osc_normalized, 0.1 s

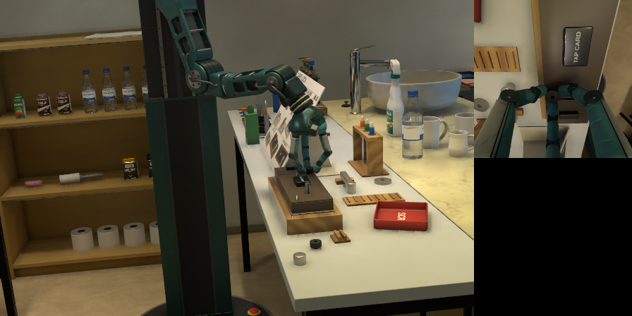R 382 327 911, -1 -1 -100, -51 -86 1, 23, tips 0 -20 152, 17 10 153, -16 10 152. Base. Camera 1933 43 1373, -96 6 -26, 8 99 -7

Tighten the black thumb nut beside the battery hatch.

[-0.001, -0.005, 0.003, -0.007, 0.008, 0.273, 0.67, 0.000, -0.004, -0.006, 0.007, 0.004, -0.004, 0.000, 0.000, 0.000, 0.000, 0.000, 0.000]
